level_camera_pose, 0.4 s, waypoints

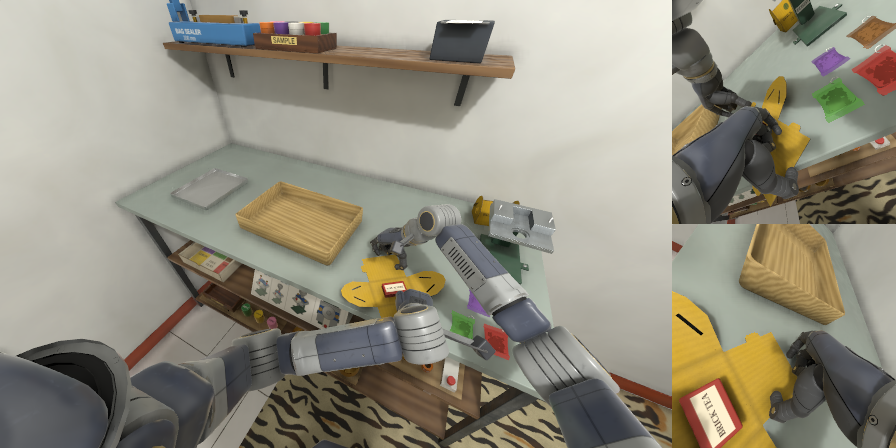R 151 564 473, 6 100 -6, -64 8 77, 37, tips 15 11 113, 15 83 114, 6 43 74, -10 40 67, -21 39 60. L 185 567 283, 3 100 6, -35 7 -93, 37, tips 15 -11 113, 15 -83 114, 6 -43 75, -10 -40 66, -21 -39 59. Base. Camera 1371, 0 66 75, 100 0 0
R538641368506600494436508577037t500500500i500500500m500500500r500500500l500500500 L546642321503600506465507407037t500500500i500500500m500500500r500500500l500500500 B500500500

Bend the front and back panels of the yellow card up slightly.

R538641367506600494436509577037i500498501m500500501 L546642322503600506465507407037
